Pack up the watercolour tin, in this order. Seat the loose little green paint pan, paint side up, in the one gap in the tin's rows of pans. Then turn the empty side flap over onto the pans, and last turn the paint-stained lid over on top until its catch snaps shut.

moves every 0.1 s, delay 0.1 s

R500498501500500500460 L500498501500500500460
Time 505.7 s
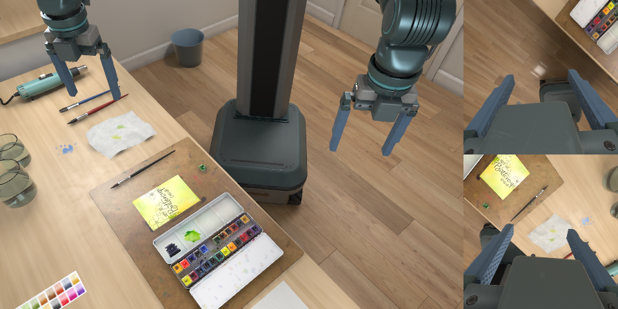C550 R434614387500600501401500512080e443551410 L560614349500600500401500511080e562551375

R502498494497496499460 L491498506500503500500
R505497484493491497460 L478498514500507500500
R507497479490487495500 L469498518500509500500
R509495477489486495460 L466498519500509500500
R510494478489486495460 L467498520500509500500
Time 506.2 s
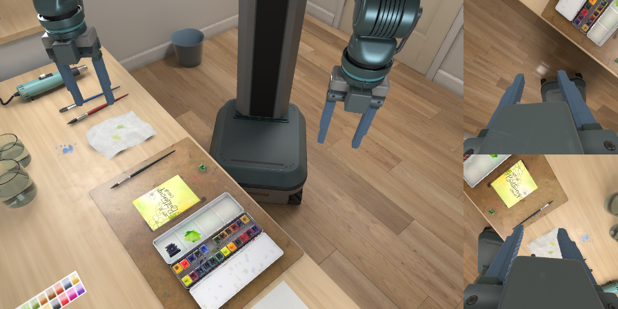C550 R436614380506599490400506497043e441551410 L549614355501600500402501522042e554551380

R511493479490486495464 L467498520500510501500
R511492481490486495500 L467498519500510501500
R512491482489486495500 L468498519500509500500
R513490483489486495500 L467498519500510500500
R514489484489486495500 L467498519500510500500
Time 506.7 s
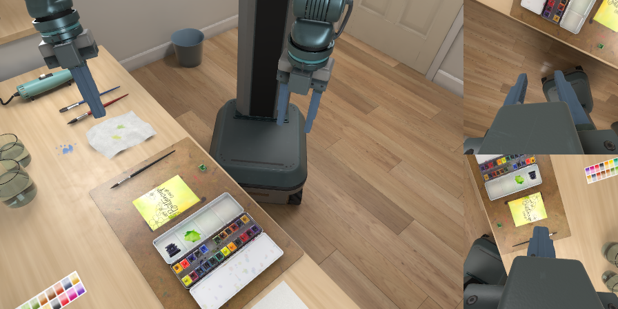C550 R442610369520594474406512468000e439551408 L530614365501600500408501539040e539551389

R515488485489486495500 L467498519500510501500
R515488487490487495500 L468498519500509501500
R515487488490487495500 L468498519500509500500
R516486490490486495500 L468498519500509500500
R516485492489486495500 L467498520500510501500
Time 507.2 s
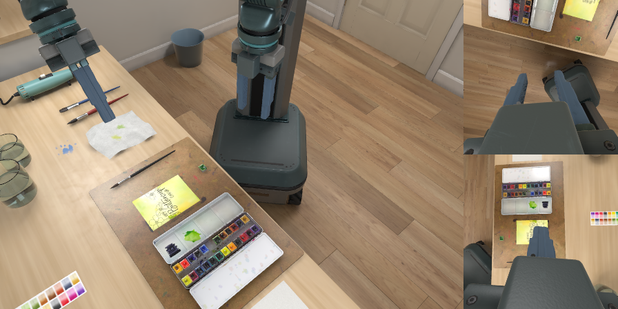C550 R450605360537586464419511443000e437551406 L512614375501600500417500556040e523551399

R516484493489486495500 L467498520500510501500
R516484495490486495500 L468498519500510500500
R516484496490486495500 L468498519500510500500
R515483498490486495500 L468499519500509500500
R515482499489486494500 L467498519500509501500
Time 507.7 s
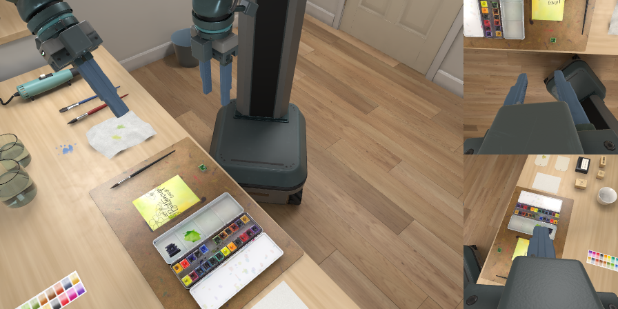C550 R458597357555574461439505421000e434551404 L493614386500600500429500570040e507551408

R511486501492490496500 L477498514500507501500
R505493501 L491498507
hold
hold
R501498501500500500500
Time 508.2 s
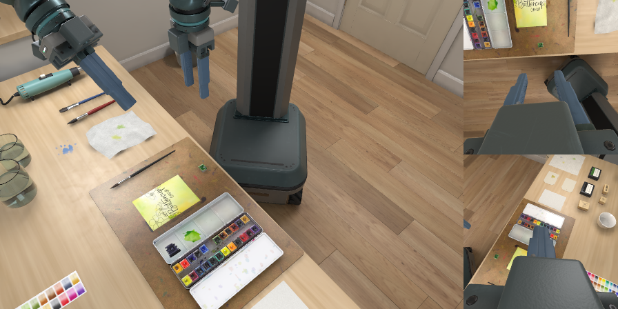C550 R462593356563567462448500414000e432551403 L485614390500600500435500576040e499551412

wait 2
R501501501 L501501501
R501505501e500507499 L501505501e499507499
R501510501e500512499 L501510501e499512499
R501515501e500517499 L501515501e499517499
R501519501e500520499 L501520501e499520499
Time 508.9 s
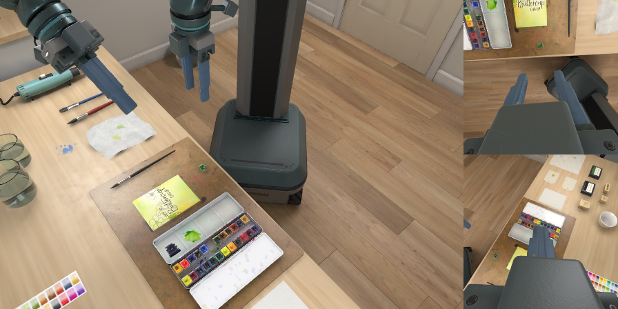C550 R462596357563567462448500414000e432554403 L485617390500600500435500576040e499554412

R501523501e501522498 L501524500e499522499
R501526501e502522497 L501527500e499522499
R501525501e502522498 L501527501e499522499
R501524501e501521498 L501527501e499521500
R500523501e500521499 L500526501e499521499
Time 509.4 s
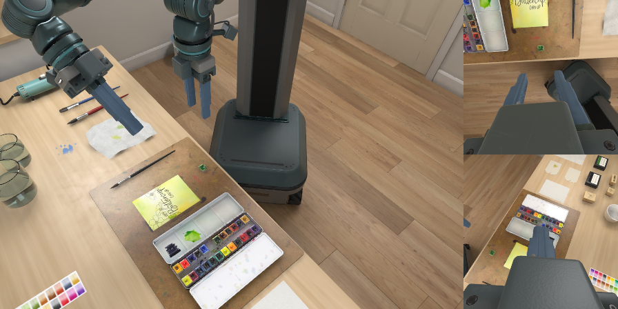C550 R462609357562569462448500414000e433566403 L485629390500600500435500576040e499566412

R501522501e499521499 L500526501e499521499
R501522501e499521499 L501526501e500521500
R501523501e500521499 L501527501e500521500
R501524501e500522499 L501527501e500522499
R501523501e500521499 L501527501e500521499
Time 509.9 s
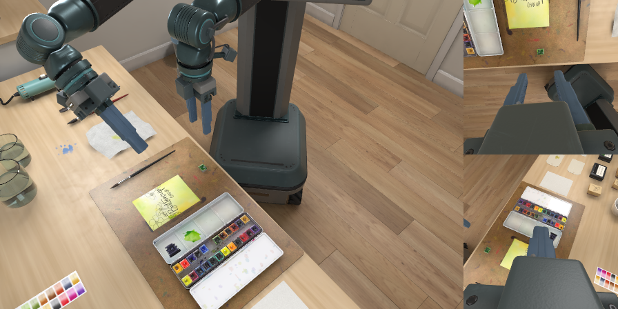C550 R462622357562569462448500414000e433578403 L485641390500600500435500576040e499578412

R501522501e500521499 L501527501e500521499
R500522501e499521499 L501526501e499521499
R500523501e500521499 L501527501e499521499
R501523501e500522499 L501526500e499522499
R501522501e500521499 L501526500e499521499
